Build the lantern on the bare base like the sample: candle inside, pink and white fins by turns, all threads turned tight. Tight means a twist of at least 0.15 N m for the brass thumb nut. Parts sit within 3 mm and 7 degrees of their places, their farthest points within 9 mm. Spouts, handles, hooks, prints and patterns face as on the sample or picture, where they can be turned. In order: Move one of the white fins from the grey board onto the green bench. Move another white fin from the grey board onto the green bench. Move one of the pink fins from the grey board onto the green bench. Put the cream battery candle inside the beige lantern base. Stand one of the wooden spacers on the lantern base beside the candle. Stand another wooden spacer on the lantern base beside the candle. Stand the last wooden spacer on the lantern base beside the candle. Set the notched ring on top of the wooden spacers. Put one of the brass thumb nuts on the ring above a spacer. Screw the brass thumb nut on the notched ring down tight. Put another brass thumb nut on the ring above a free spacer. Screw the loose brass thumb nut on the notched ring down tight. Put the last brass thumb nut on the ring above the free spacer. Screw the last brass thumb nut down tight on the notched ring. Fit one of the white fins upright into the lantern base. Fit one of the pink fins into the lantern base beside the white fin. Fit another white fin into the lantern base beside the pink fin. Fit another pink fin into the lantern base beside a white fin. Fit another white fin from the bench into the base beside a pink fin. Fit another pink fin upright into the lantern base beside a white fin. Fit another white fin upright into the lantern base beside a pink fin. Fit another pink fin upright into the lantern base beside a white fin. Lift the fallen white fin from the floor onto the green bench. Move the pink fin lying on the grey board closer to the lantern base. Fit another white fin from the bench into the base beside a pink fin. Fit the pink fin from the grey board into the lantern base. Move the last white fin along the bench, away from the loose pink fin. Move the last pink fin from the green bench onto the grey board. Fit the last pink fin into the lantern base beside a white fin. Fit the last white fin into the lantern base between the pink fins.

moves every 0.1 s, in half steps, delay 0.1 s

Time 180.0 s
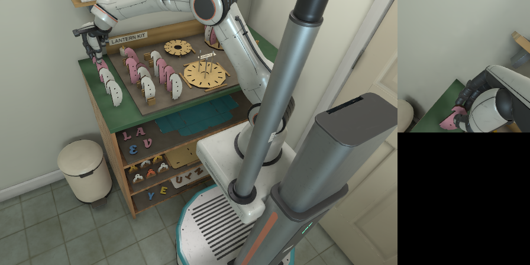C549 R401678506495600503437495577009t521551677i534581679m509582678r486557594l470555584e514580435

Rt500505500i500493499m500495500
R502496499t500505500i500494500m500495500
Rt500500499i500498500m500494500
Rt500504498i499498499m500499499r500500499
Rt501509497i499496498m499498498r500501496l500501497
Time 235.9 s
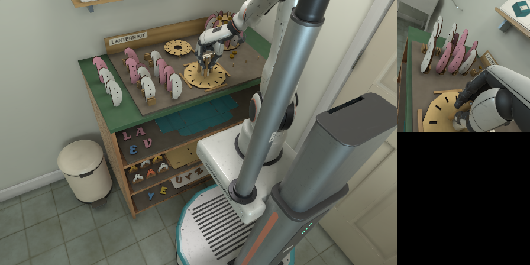C549 R519687517494600501402494519003t521554676i534578678m509580678r486561580l469560572e563563434

R502500499
Rm500496498
Rt501506498i499496498m500497498
R501498498t500502499i500499499m500499499
Rt500499500i500501500m500501500
Rt500499500i500501500m500501500
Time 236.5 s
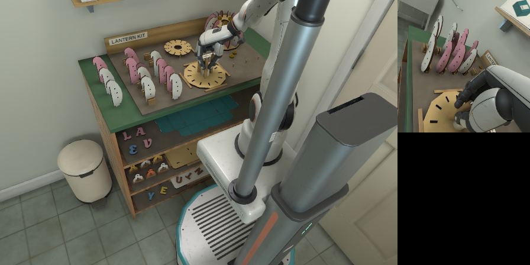C549 R519687517494600501402494519005t521553676i534579678m508580678r486561580l469560572e563563434

Rt500498500i500502500m500502500
Rt500497500i500502500m500502500
Rt500496500i500504500m500504500
Rm500504500
Ri500503500m500502500r500499502l500499502
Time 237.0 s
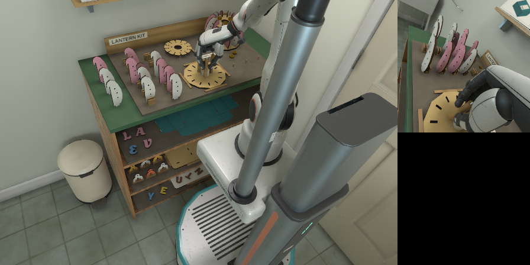C549 R519687517494600501402494519013t521549677i534582678m508584678r486561580l469560572e563563434

Rl501497504
R501498498i499501500r500497509l501497508
R501490498r500498506l501499504
R501482498l502497505
R500476500r500500503l501498504
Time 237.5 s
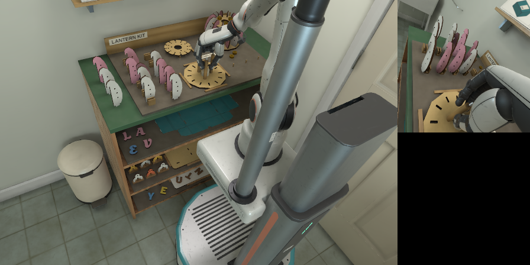C549 R519686517494600501402494519015t521548677i533585678m508585678r486558587l469557579e563562432

R500474500
R502482499r500500503
Rr500500503l500501502
R501500498r500500503
hold
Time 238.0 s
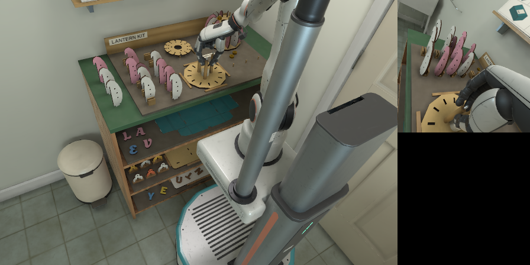C549 R519682517494600501402494519016t521548677i533585678m508585678r486558592l469555583e563562430

Rr500499502l501500501
hold
R500490500t500498500i500502500m501502500
R500476500
R501460498
R502450499m500501500
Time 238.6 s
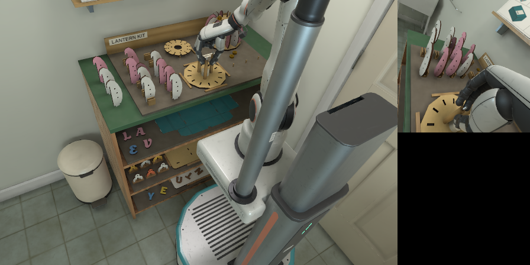C549 R519679517494600501402494519019t521547677i533586678m509587678r486557594l470555585e563561428

R493450513500498500500t500494500i500505500m500505500
R480458536502496499500t500489500i500511500m500511500
R464480559505496497500t500484500i500516500m500515500
R450502578505496495500t500483500i500517500m500517500
R444522586505496495500
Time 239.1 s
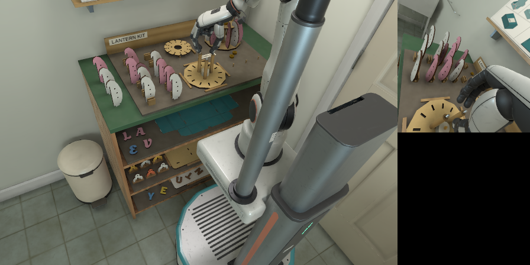C549 R514670526496600503401495516045t521534677i533600678m509600678r486557594l470555585e561563434

R440534587507498498500
R434540584508500500500
R433542580508500500500
R434544578511502499500
R432546575511502499500
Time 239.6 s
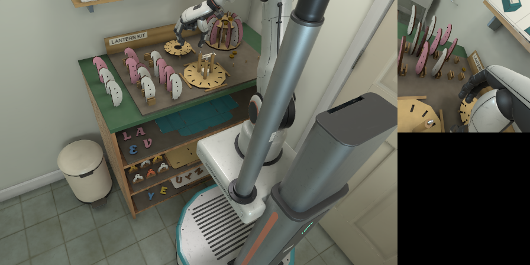C549 R496680549499600506401498514062t521525677i533608678m509609678r486557594l470555585e553574456

R433548573509502498500
R432548577509500498500
R435544572510500501500
R441540565510500501500
R456532550508502500500
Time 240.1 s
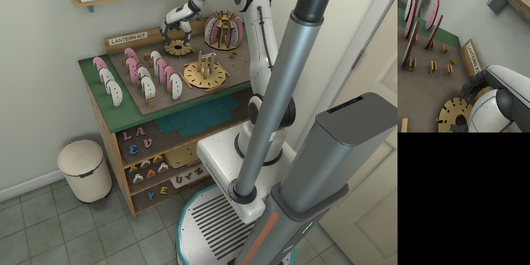C549 R478692570502599512401501515062t521525677i533608678m509609678r486557594l470555585e542592472

R470520534
R485508519
R494502507
R500500500
hold
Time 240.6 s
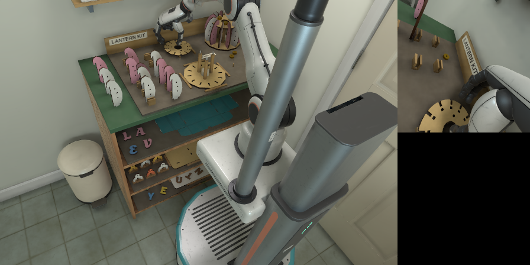C549 R472696576503599514401500515062t521525677i533608678m509609678r486557594l470555585e540598476

R502498499502500501500
hold
hold
R498504499
R494512498500502500500
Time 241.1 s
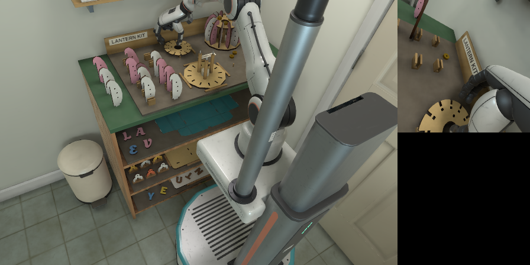C549 R472696576502599515401500515062t521525677i533608678m509609678r486557594l470555585e540598476

R494522498
R498524501
R501522502
R502516501
R502510501
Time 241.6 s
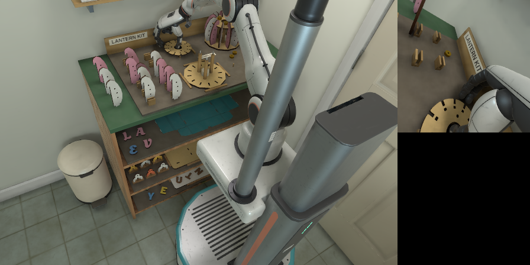C549 R472702577503599515401500516062t521525677i533608678m509609678r486557594l470555585e539601477

hold
hold
Rt500505500i500498500m500497500
Rt500507500i500496500m500495500
hold
Rt500505500i500496500m500495500
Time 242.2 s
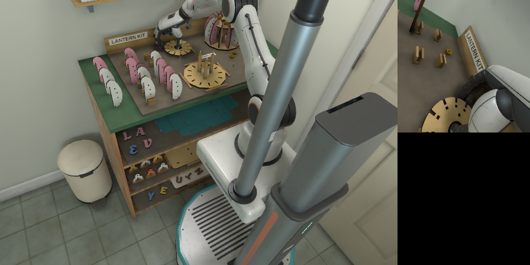C549 R472703577502599515401500516055t521529677i533606678m509605678r486557594l470555585e539601478

Rt501499500i500496500m500495500
Ri500496500m500495500
Ri500496500m500495500
Ri500496500m500495500
Ri500496500m499500500
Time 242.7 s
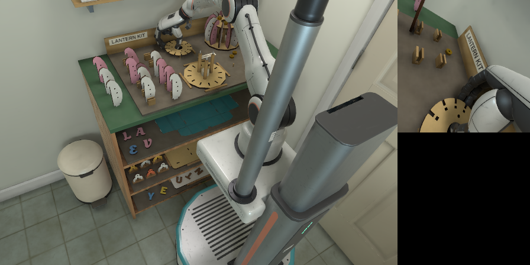C549 R472703577503599515401500516049t521528677i533600678m509599678r486557594l470555585e539601478

Ri500496500m500501500
Ri500496500
Rt500505499i500499500m500497499
Rt500511498i500497499m500494498r500501497l500501497
Rt501517497i499495498m499492497r500500496l501500496
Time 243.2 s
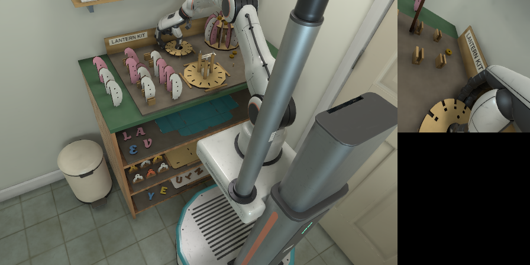C549 R472703577502599515401500516046t521529676i534597678m509597678r486557593l470555584e539601478

Rt501517497i499493498m500492498r500500496l501501496
Rr500500496l501501496
R501496498r500500496l501501496
R501488496i499492499r500500496
R502476494r500501496l500501497
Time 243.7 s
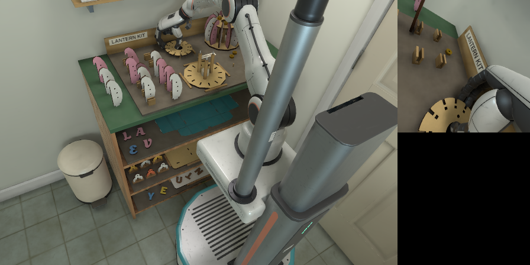C549 R472703577502599515401500516045t522531676i533597678m509596678r486557587l471557578e539600477

R504462493r499501496l500501497
R506456491
R506468493r499501496l500501497
hold
R501498498
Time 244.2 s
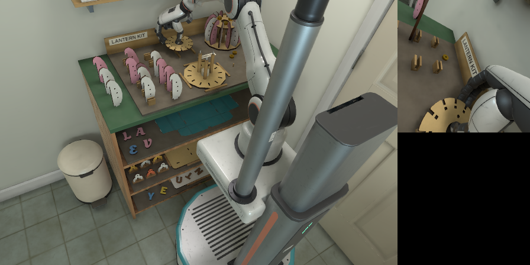C549 R472695576502599515401500516045t522531676i533597678m509596678r486558581l469558573e540596475

Rr500502499l500501499
hold
hold
Rr499502499
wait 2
R508490492500502500500
R515480481500506500500
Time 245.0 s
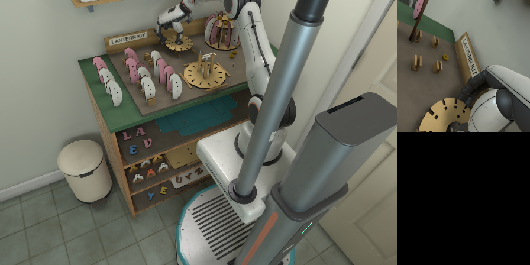C549 R472695576503599515401500516045t522531676i533597678m509596678r485561580l469559572e540595474

R528462466500510500500
R538448452500514500500
R548434443500516500500
R554428436498518499500
R557428432498520499500
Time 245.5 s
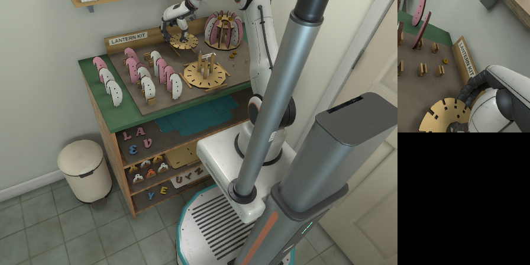C549 R482683565503599515404499528045t522531676i533597678m509596678r485561580l469559572e547577458

R558434429498522499500
R562444423497522497500
R565456420497524497500
R565472418496526499500
R565486420498526499500
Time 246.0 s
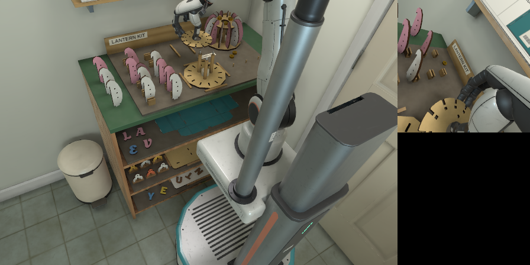C549 R498668545506599514412498548045t522531676i533597678m509596678r485561580l469559572e557562432

R550504437499520498500
R535520453497516497500
R519528476497510497500
R506526493
R501516498
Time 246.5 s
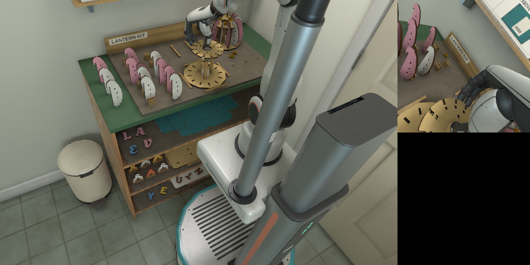C549 R508671533508599512421498561045t522531676i533597678m509596678r485561580l469559572e560560421

hold
hold
hold
R502500501
R501504502498502499500
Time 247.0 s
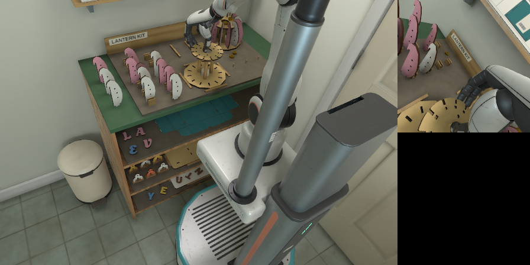C549 R508673533508599512421499561045t522531676i533597678m509596678r485561580l469559572e560560422

R501506502
R499508502
R500508500
R501510498
R503510497
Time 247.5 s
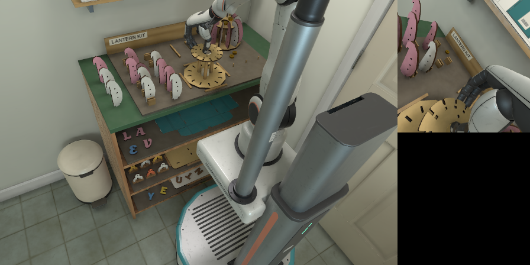C549 R508676533509599511421500561045t522531676i533597678m509596678r485561580l469559572e559560424

R502510499
R502508501
R501508498
R501508498
R501508498
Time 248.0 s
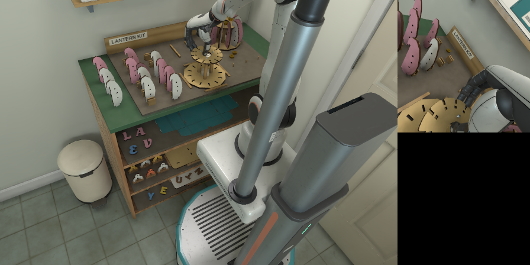C549 R508678533509599511421500562045t522531676i533597678m509596678r485561580l469559572e559561425

R501508498
hold
hold
R502498499
hold
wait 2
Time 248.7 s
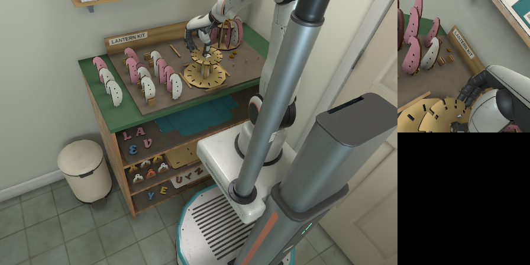C549 R508679533509599511421500561045t522530676i533597678m509596678r485561580l469559572e559561426

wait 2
Rt500509499i500495499m499496499
Rt500502500i500499500m500499500
Rt500499500i500501500m500501500
Rt500499500i500502500m500502500
Rt500498500i500502500m500502500
Rt500498500i500503500m500503500
Rt500495500i500508500m500508500r500498503l501498503
Rt500497500i500507500m500507500r501496505l501497504
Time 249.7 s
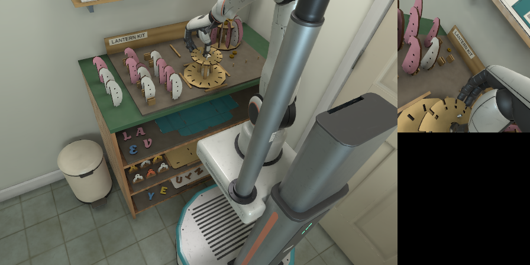C549 R508679533509599511421500561054t521526677i533601678m509601678r485561580l469559573e559561426

Rt500499500r500497509l501497508
Rt500502500r500499506l500500505
R500496500r500500504l501499504
R500486500r500500503l501500502
R501472498r500500503l501500502
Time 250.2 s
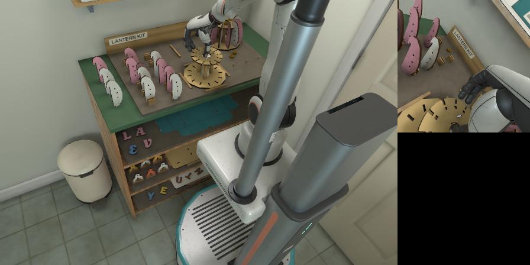C549 R508678533509599511421500562058t521526677i534606678m509606678r486557589l469556581e559561425

R502458499r500500503l500500503
R506454502499506502500t500504500i500495500m500495500r500500504l501499503
R514466510499524502500t500510500i500489500m500490500
R521482516498538501500t500512500i500487500m500488500
R523488521497542503500t500511500i500493500m500489500
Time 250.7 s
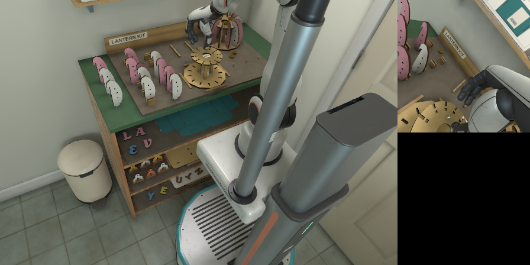C549 R511670535509599509432500573041t522535677i534597678m509597678r486557594l470555584e560560421

R530492527499544504500t500503500i500494500m500494500
R535496530499544502500t500503500m500497500
R537500533499544502500t500500499i500498500
R541504534499546502500t499500500i500499500
R543508534499546502500t500501499i500498499m500499499
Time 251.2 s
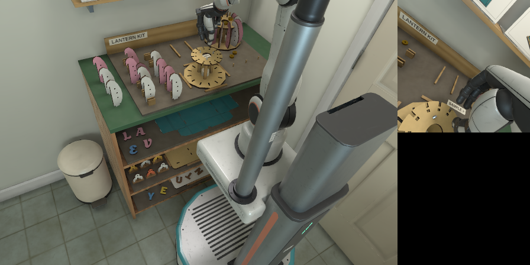C549 R520669543507600503467500594030t522540676i534591678m509591678r486557594l470555584e560560423

R544510537499548502500t500508499i500495499m500496499r500500497l500501498
R548516538501550502500t501514497i499493498m500493498r500500496l501500496
R552524539502554501500t501515497i499493498m499493498r500500496l501501496
R554530539502560501500t500496502i500504501m500503501r500500502l500500502
R556538540503566503500l500500503
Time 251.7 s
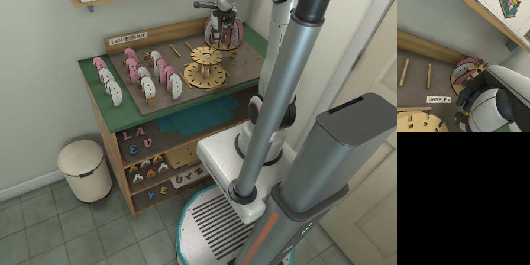C549 R532674553504600499516500599010t522553674i533584676m508585676r486557590l470556581e557563432

R560546541503570503500
R560552541504572501500l500500501
R559556543504572501500t500499500m500501500
R557558542506572502500
R557558544506570502500
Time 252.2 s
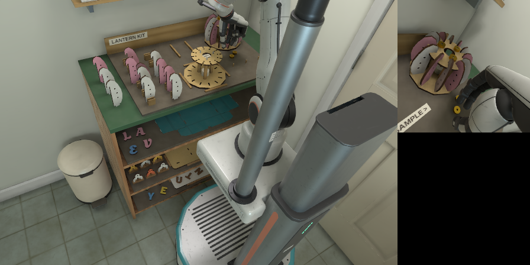C549 R547688565499600501573500568026t522543677i533591678m509591678r486557594l469556584e552572452

R550556544506566500500
R541548540504556499500
R530534527502538499500
R519518515502522499500
R507506504
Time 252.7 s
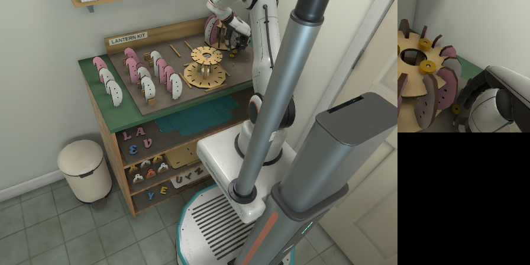C549 R557699575500600505595499530027t522543677i533591678m509591678r486557594l469556584e550585468

hold
hold
R501498498500500500500
hold
R502500499
R504502501
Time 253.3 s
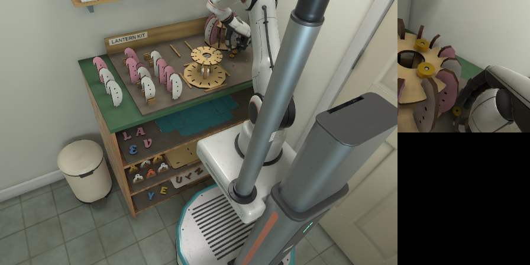C549 R557699575500600505596498530027t522543677i533591678m509591678r486557594l469556584e550586469

R507504504
R509506505
R506508502
R502508499
R501508498
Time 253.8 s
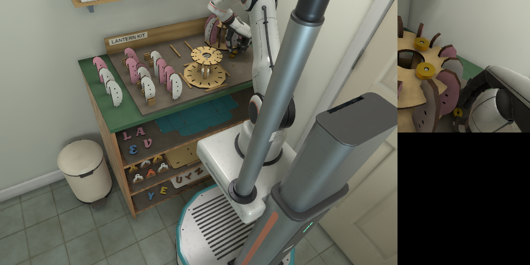C549 R558701576500600505596499530027t522543677i533591678m509591678r486557594l469556584e550587470

R501510498
R501510498
R501508498
R501508498
R501510498
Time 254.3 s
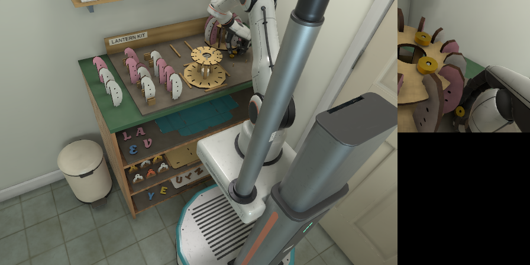C549 R558704576500600505595498530026t521543677i533591678m509591678r486557594l469556584e550588471

R501498498t500499500
hold
hold
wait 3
Rt500505500i500495500m500496500
Ri500494500m500495500
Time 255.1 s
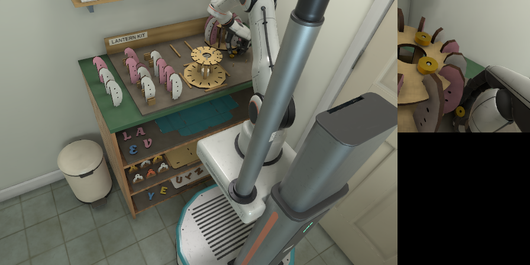C549 R558704576500600505596499530027t521542677i533590678m509591678r486557594l469556584e550588471

Rt500505500i500494500m500495500
Rt500505500i500494500m500495500
Rt500500499i500499500m500495500
Rt500500499i500500499m500495500
Rt500506498i499496498m500499499
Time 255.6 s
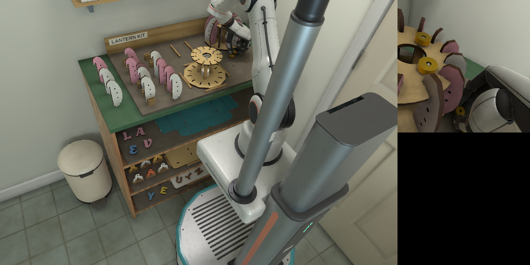C549 R558704576500600505596499530018t521545677i534585679m509583678r486557594l469556584e550588471

Rt501512497i499493498m500499498r500500497l501500497
Ri499494499r500500496l501501496
Rm500497499r500500496
R501496498t501510498i499493498r500500496l501501496
R501490498r500500496
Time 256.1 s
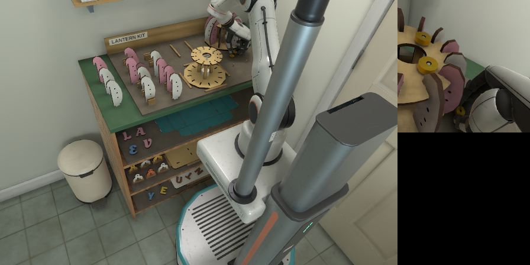C549 R558704576500600505596498530016t521547676i534585679m509584678r486557590l470556581e550588471

R501482498t501510498r500501496l501501497
R501472498t501511497m499496498r500501496l500501497
R501470498r500501496l500501497
Ri498492498r499501496l500501497
R501494498r499501496l500501497
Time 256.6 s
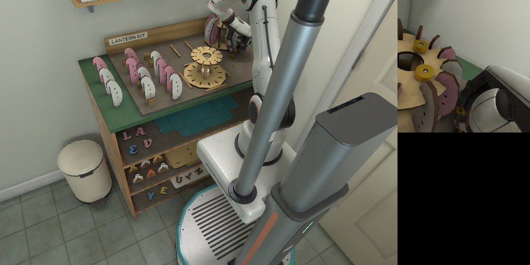C549 R558699576500600505595498530015t521547677i534584679m508584678r486558583l470558575e550586469

Rt501511497
Rr500502498l500501498
R499496496500498500500t501512497i499491497
R493490488500492500500m500496498r500502499
R484476473500480500500
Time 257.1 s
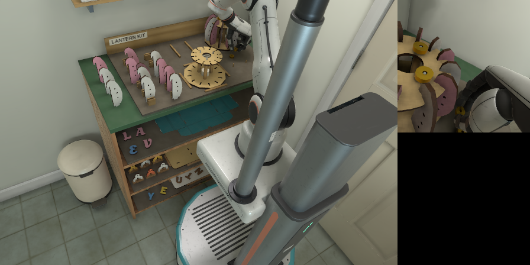C549 R558698576500600505595499531015t521547677i534584679m508584677r486560580l469560572e550585468

R474460456502466501500t502513496
R465448439502454501500
R456438426500444500500
R451434421500438500500
R449432418499438502500
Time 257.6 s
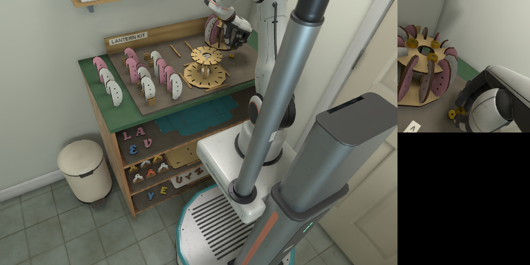C549 R549686561498600506575498566014t521548676i534584679m508583677r486561580l469560572e554567444

R451436419498438501500
R449440418498438501500
R444448417498438501500
R440454414498440501500
R441464418498442501500i498491497
